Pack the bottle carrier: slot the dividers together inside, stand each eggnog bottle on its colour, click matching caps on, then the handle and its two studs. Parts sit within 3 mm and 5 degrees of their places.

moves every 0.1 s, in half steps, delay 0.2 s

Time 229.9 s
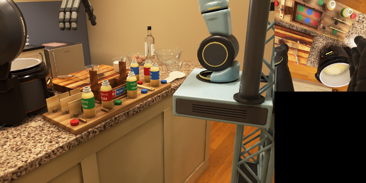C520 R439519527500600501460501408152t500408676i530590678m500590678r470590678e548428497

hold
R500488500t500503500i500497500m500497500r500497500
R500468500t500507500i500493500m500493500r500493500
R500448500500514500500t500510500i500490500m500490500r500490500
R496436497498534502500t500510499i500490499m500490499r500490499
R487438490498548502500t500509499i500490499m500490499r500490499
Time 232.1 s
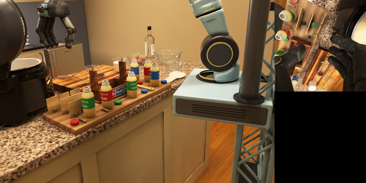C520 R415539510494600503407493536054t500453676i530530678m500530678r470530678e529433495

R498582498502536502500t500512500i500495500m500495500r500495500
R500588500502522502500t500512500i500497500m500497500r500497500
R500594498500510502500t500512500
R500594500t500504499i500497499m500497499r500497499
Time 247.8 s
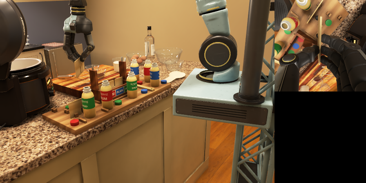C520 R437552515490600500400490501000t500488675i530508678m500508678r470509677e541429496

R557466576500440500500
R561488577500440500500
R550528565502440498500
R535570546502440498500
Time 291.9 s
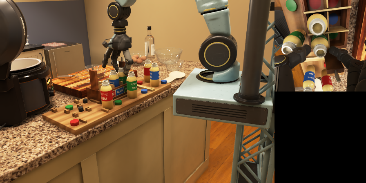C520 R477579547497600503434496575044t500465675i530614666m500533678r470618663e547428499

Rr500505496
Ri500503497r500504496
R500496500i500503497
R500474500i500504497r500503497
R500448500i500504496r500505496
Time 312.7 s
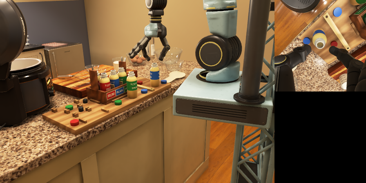C520 R520570571495600499401495489044t500465676i530623658m500533678r470625657e568425497

R498548498
R500546500
R502530500i500503497
hold
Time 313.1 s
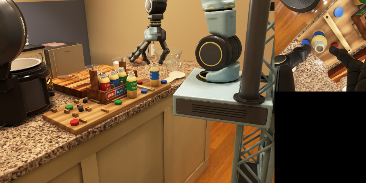C520 R520576570495600499401495489044t500465676i530623659m500533678r470625657e564425500

hold
hold
Rt500502500i500502498m500497500
R500502500t500505500m500494500
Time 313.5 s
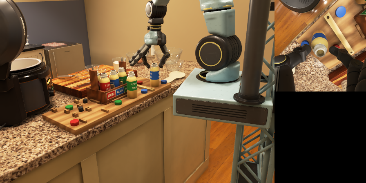C520 R520580570495600499401495489044t500465676i530622659m500533678r470625657e561426503

Rt500505500
Rt500505500m500494500
Rt500505500m500495500
Rt500502500m500499500
Rt500508498i500502498m500488496r500498502
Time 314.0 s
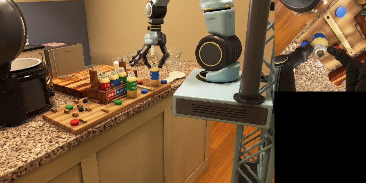C520 R520580570495600499401495489033t500471676i530621660m500526678r470625657e561426503

Rt500516494i500498501m500474489r500495505
Rt500522491i500494504m500466484r500492506
Rt500520492i500493506m500470487r500492507
R500494500t500520493i500495504m500471488r500492506
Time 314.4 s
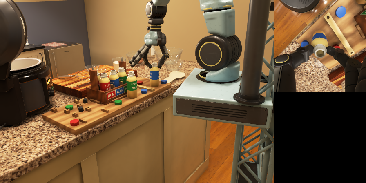C520 R520580570495600499401495489027t500473675i530618663m500523677r470622660e561426503

R500474500i500497502r500492506
R498448500i500497502r500492506
R500418500t500519493r500492505
R500396500t500518493i500497502m500472488r500494504
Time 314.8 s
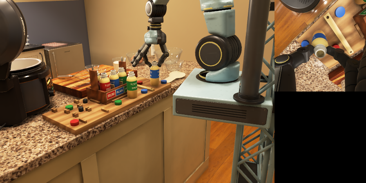C520 R520577570495600499401495490025t500474675i530610669m500523677r470612667e562426502

R500386500t500518494m500472489r500497502
R496384499t500517494m500473489r500497502
R490386496
R479390493r500499500
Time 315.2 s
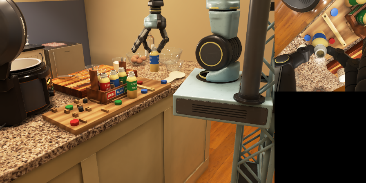C520 R520557570495600500401495490025t500474675i530607671m500523677r470606672e574424491

R456404483m500474489
R433420475m500474490r500499500
R412444468t500516494r500497502
R401464462r500495502
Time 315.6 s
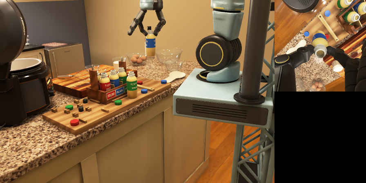C520 R514535568495600500401495490026t500474675i530607671m500523677r470604672e582424483

R395484459
R394496457
R396504457m500475490r500496501
R396508457
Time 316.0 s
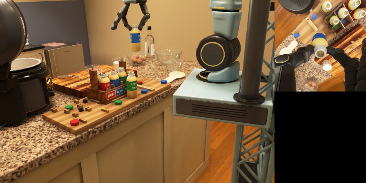C520 R494529560496600500401496490026t500474675i530607671m500523677r470598675e578424485

R397516459
R399528459
R408548465
R420566469
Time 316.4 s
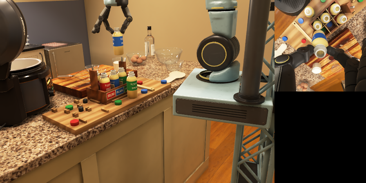C520 R472531551496600500401496490026t500474675i530607671m500523677r470595676e568424491

R443586477
R466596486
R487586494
R496566499
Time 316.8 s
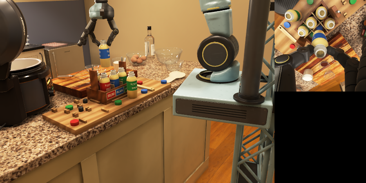C520 R457546545496600500401497490026t500474675i530607671m500523677r470595676e554426497

R502536500
hold
hold
hold
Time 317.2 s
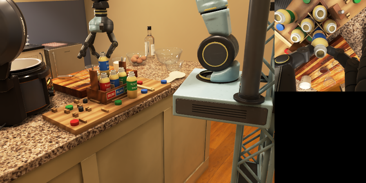C520 R456558545496600500401496490026t500474675i530607671m500523677r470595676e546428500

R502504500
R504510501
R504520501
R502528500
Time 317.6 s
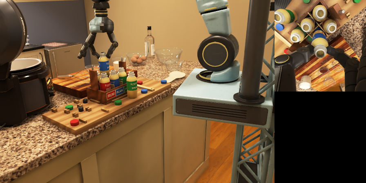C520 R456559545495600500401495490026t500474675i530607671m500523677r470595676e547428500

R500548500
R500562500
R500570500
R500564500
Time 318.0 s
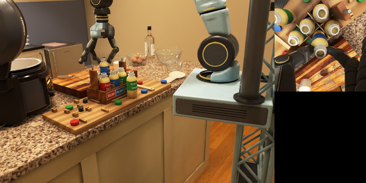C520 R457566545496600500401496490026t500474675i530607671m500523677r470595676e544429502

R502544500
R502524500t500512496m500481493
R502508498t500504499m500493498
R500500498t500499500m500500501
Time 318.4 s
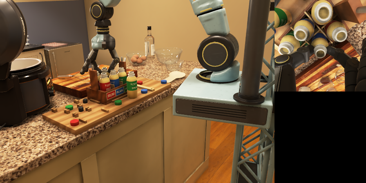C520 R457578545496600500401496489026t500474675i530607671m500523677r470595676e537432506

Rm500501500
Rt500499500
Rm500500499
Rt500497500i500501499m500502500r500502499
Rt500493500i500507495m500507500r500511495
Rt500491500i500510493m500508500r500516491
Rt500495500i500512491m500505500r500520488
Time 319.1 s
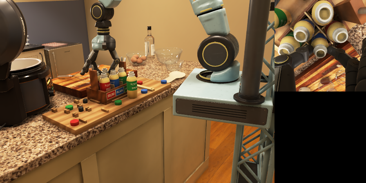C520 R457579545495600500401495489032t500471675i530606671m500526678r470595676e536432506

Rt500499500i500510492r500518488
Rr500514490
Ri500508493
Ri500505496r500504496
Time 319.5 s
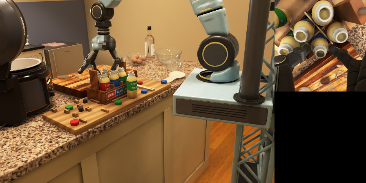C520 R457579545495600500401495489045t500464676i530617663m500533678r470616664e536432506

Ri500505496
hold
Rr500501499
R500498500i500502498
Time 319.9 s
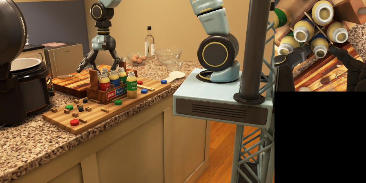C520 R457579545495600500401495489044t500465676i530623659m500533678r470623658e536432506

R500484500500510500500
R502468500500522500500
R506456499500540500500
R511452496498554500500
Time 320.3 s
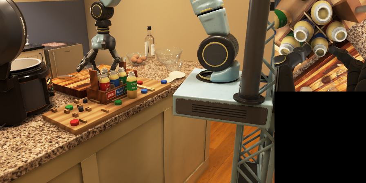C520 R457577545495600500400495494044t500465676i530623659m500533678r470624657e537432505

R517454493498562500500
R526458490500564498500
R532464487500564498500
R539472484500564500500
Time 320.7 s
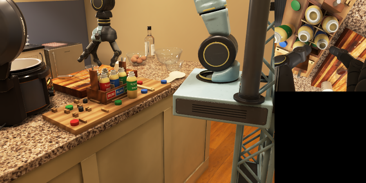C520 R459567544495600501405495532044t500465676i530623659m500533678r470624657e543429500

R544480481500564500500
R548486481500564500500
R548494481498564498500
R550498482498564498500
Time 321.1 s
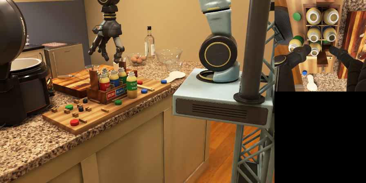C520 R468562540496600504430495571044t500465676i530623659m500533678r470624657e553426495

R548500481500564498500
R548502479500564500500
R548504479498564500500
R548506481498564500500
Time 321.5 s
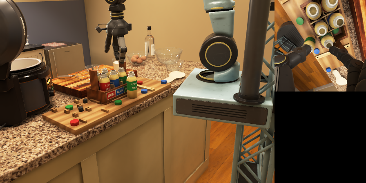C520 R478561537499600505469495595044t500465676i530623659m500533678r470624657e561425492

R545512483500564498500
R541522484500560498500
R526536490500540498500
R511544498500520500500
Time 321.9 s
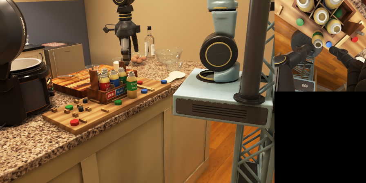C520 R487563533500600505514495599044t500465676i530623659m500533678r470624657e569424489

R502532500
R500512500500502500500
hold
hold
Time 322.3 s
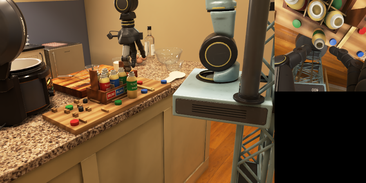C520 R490570532501600505528495596044t500465676i530623659m500533678r470624657e566424490

R498518502
R498536502
R500548502
R500546500
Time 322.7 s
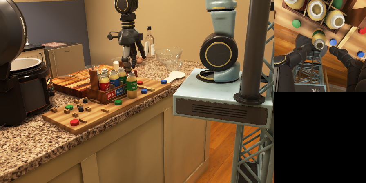C520 R490572532501600505528495596044t500465676i530623659m500533678r470624657e565424490

R502530500
hold
hold
hold
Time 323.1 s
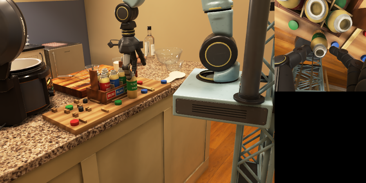C520 R490580532502600504528495596044t500465676i530623659m500533678r470624657e557425493

Rt500503500i500502498m500497500
R500502500t500506500m500495500
Rm500495500
Rm500495500
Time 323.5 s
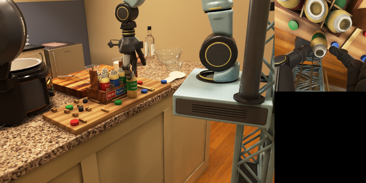C520 R490580532501600505528495596042t500466676i530622659m500531678r470624657e557425493

Rt500501500m500495500
Rm500499500
Rt500507498i500501499m500489496r500498502
Rt500519493i500498501m500472488r500496503
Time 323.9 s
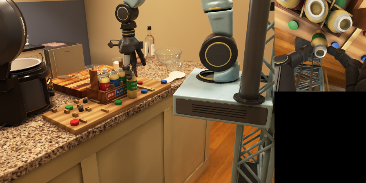C520 R490580532501600505528495596032t500470676i530622660m500526678r470624657e557425493

Rt500530487i500495504m500458477r500493505
Rt500531487i500493505m500457477r500492506
Ri500494504r500492506
Ri500496503m500458478r500493505
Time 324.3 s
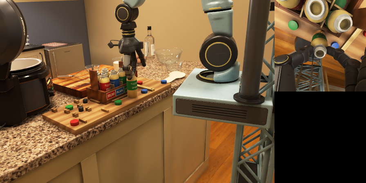C520 R490580532501600505528495596026t500473674i530615665m500522676r470619661e557425493

R500484500t500528488m500459479r500492505
R500460500i500502499m500460480r500492505
R498430500500498500500t500527489r500493504
R498404502500492500500t500526489i500499500m500461480r500495504
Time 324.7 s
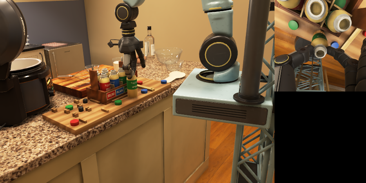C520 R490579532501600504528495596025t500474674i530608670m500523676r470610667e558425493

R491390509500486500500m500461481r500495503
R485388516498484500500t500526490i500499501m500462482r500495503
R474392524498482500500i500495503r500493504
R464398535500482500500
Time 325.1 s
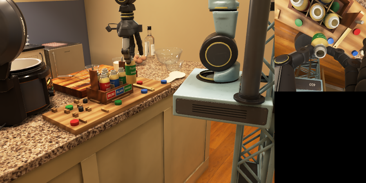C520 R489559533501600505522495597026t500474674i530607670m500523677r470603672e571424488

R454404545500482498500t500525490i500498501m500463482r500494503
R447414554500482498500t500524491i500498501
R437432563500480500500t500523491m500464483
R432450570500480500500i500498501m500465484
